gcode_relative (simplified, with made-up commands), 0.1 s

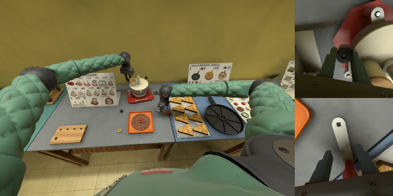R 584 -262 59, 0 0 -100, 71 -71 0, 45. L 903 -32 172, 0 0 -100, -50 -87 0, 27. Base. Head -14 47. Camera 142 -23 737, 65 -16 -74, -24 -97 0

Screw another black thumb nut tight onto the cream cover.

T2 G91 G1 X0.0 Y0.0 Z0.0 A0.0 B0.0 C0.0 S40.3
